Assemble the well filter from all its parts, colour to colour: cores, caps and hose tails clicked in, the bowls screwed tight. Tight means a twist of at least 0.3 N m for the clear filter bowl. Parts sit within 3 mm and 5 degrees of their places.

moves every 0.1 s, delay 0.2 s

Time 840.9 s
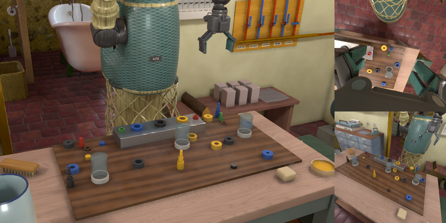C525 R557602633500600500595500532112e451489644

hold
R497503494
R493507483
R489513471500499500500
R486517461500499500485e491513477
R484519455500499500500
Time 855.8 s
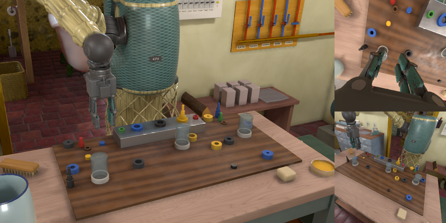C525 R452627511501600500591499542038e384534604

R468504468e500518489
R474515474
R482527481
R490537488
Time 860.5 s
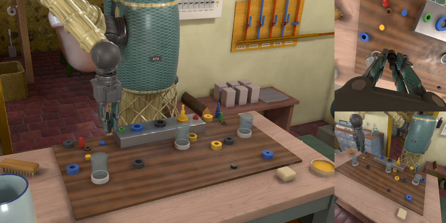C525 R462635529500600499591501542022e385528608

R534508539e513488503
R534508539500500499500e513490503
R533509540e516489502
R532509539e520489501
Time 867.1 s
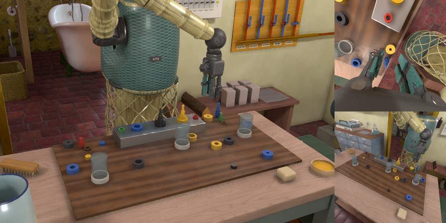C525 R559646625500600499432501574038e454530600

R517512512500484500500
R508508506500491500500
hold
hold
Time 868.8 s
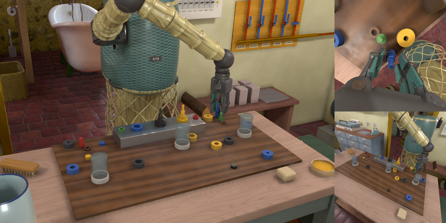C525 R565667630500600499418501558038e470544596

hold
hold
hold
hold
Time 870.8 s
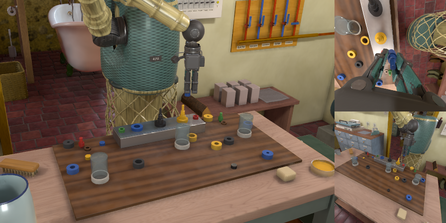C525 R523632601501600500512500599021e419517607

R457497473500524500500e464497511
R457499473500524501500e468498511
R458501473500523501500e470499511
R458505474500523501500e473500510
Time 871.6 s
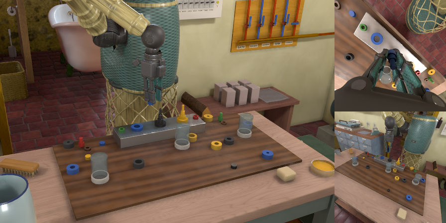C525 R489635577501600500573499569021e390518614

R480533487499520501500
R490530494500514500500
R497522498500508500500
R499511500499504500500
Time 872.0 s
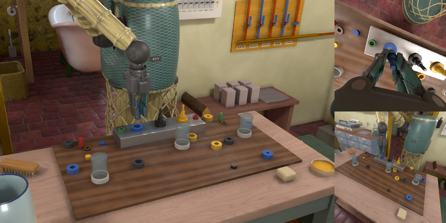C525 R479648570501600500589499545021e390520612

R500503500
R501499501500500500500
hold
R501500500
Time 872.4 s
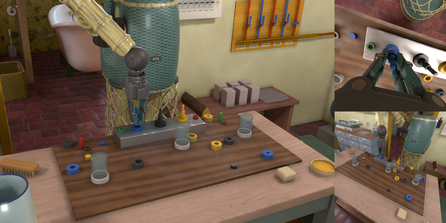C525 R479651570501600499591499541021e392520611

R500501500
R500503500
R500504500
R500505500
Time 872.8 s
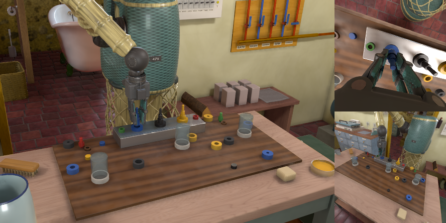C525 R479652570501600500591499542021e392521611

R500505500
R501505500
R500506501e502504496
R500506500e501504496
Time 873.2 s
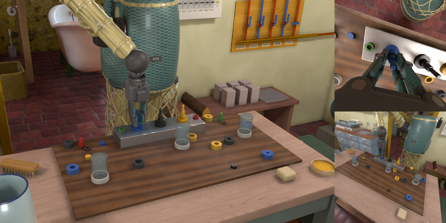C525 R479654570501600500591499542021e393521610

R500505500e501503497
Re502501499
hold
hold
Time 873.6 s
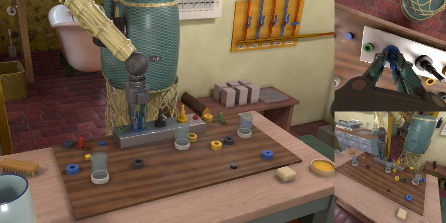C525 R479655570501600500591499542021e393522609

R500503501
R500505501
R500507500
R499509500
R499510500
hold
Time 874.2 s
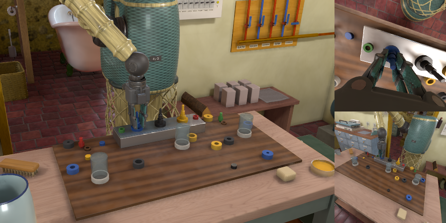C525 R479656570501600500591499542021e394522609

hold
R499513501
R499516501
R499518501e505506493
R499520501e506507492
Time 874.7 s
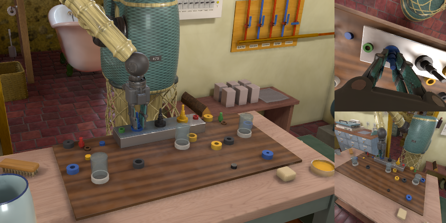C525 R479656570501600500591499542021e394522608

Re506506493
R499519501
hold
hold
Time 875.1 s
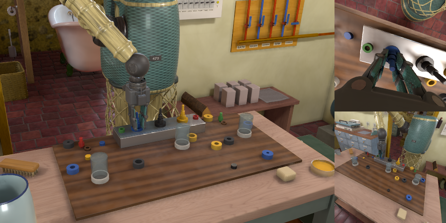C525 R479657570501600500591500542021e395523608

R499514501
R499511501
R499507501
R499503501
R499501501
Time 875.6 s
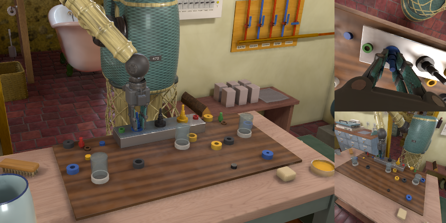C525 R479657570501600500591499542021e394523608

R500500501
hold
R500500501500500500500
hold
hold
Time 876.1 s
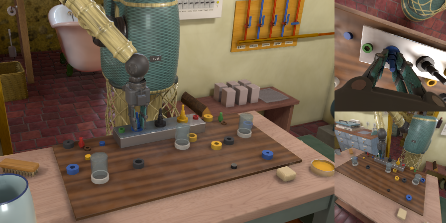C525 R479657570501600500591499542021e395522608

R499500501500500500513
Re497502500
hold
hold
hold
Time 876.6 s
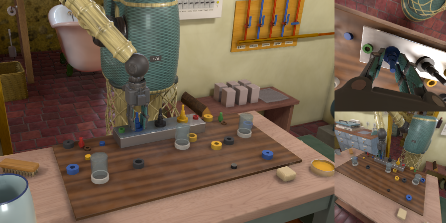C525 R479657570501600500591499542034e394523608

R501500500
hold
hold
R500488500
R501474500e492491511
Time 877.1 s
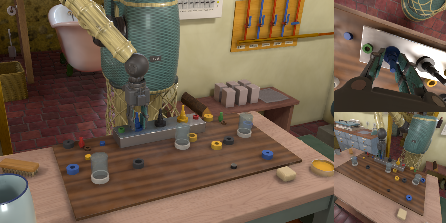C525 R479657570501600500591499542034e394523608

R501460500e487488516
R501452499500500500504e486486520
R500454496e488488518
R500461493500500501506e492492512
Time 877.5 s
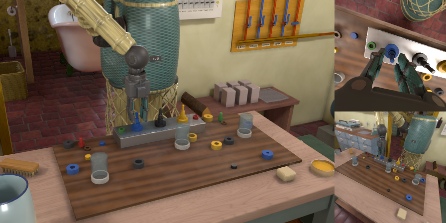C525 R479641570501600499591499542036e388517615

R501478486
R502496479501500500507
R502515471
R501528465500500500504
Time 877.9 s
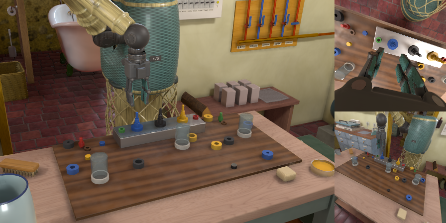C525 R479630565501600499591500542046e387516617

R502534462e516523473
R502536461e516527472
R501537460e517528473
R501536461e517528474
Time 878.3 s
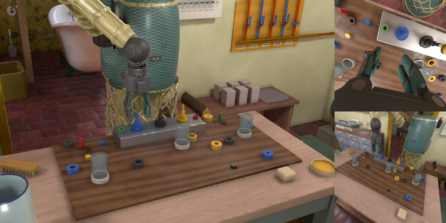C525 R481642550501600500591499541054e394526606

R502534463e516528476
R502531465e515527478
R502525473e512522484
R501518481e509515489
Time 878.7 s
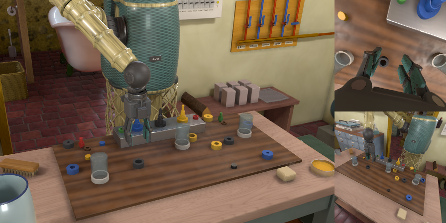C525 R482659531501600501591499541054e402538595

R500509491e505508494
Re501501499
hold
R501500500
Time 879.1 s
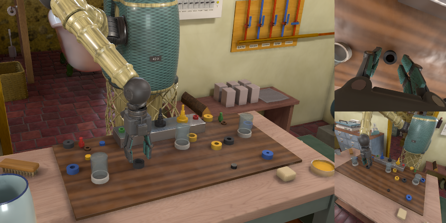C525 R483663526501600500591499541054e404543592

R501502500
R501508500
R501514501
R501515500
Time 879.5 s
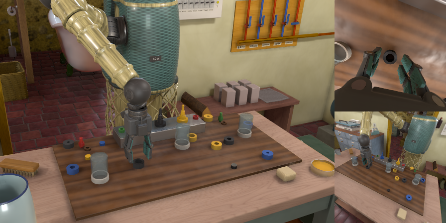C525 R483665526501600500591499541054e405543592

R501512500
R500506501
hold
hold
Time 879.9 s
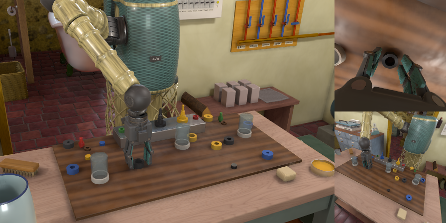C525 R483670526501600500591499541054e406545590

R501500500500500501476
hold
hold
hold
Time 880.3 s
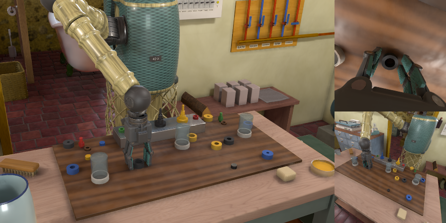C525 R483670526500600500591500541038e407545590

hold
hold
R503493509500500500494e495495504
R507485519e494487508
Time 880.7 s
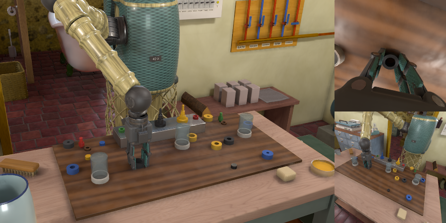C525 R483670526500600500591500541035e407545590

R510477529e496478513
R514472536500500500500e497473516
R515471540e497472518
R515470540e498472518
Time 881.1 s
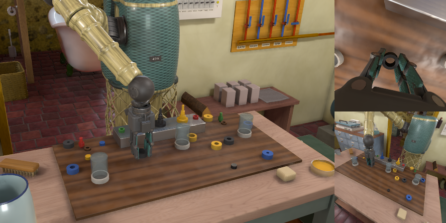C525 R487662538500600499591500541035e405536596

R514470540e498473519
R514470540e499474519
R515471541e499475519
R515472541e500476519
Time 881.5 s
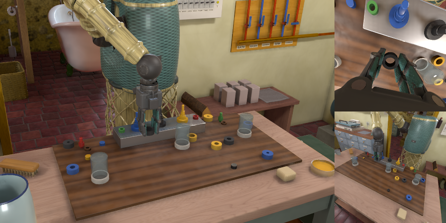C525 R493647558500600499591500541035e404524604

R515474541e501478519
R515477541
R514485537
R511495530
